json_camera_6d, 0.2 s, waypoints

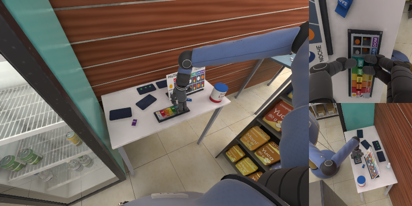R 155 34 872, -1 68 73, 40 68 -62, 15, tips 0 -21 157, 15 18 159, -15 16 153. Base. Camera 688, 0 -68 -74
{"arm": {"position": [0.155, 0.034, 0.872], "rotation": [0.918, -0.283, 0.279, 0.397, 0.678, -0.618], "gripper": 0.015, "thumb": [0.000, -0.021, 0.157], "index": [0.015, 0.018, 0.159], "middle": [-0.015, 0.016, 0.153]}, "base": [0.000, 0.000, 0.000]}

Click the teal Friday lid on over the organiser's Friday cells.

{"arm": {"position": [0.155, 0.047, 0.885], "rotation": [0.918, -0.292, 0.266, 0.395, 0.679, -0.619], "gripper": 0.026, "thumb": [0.000, -0.021, 0.159], "index": [0.015, 0.021, 0.163], "middle": [-0.015, 0.032, 0.169]}, "base": [0.000, 0.000, 0.000]}
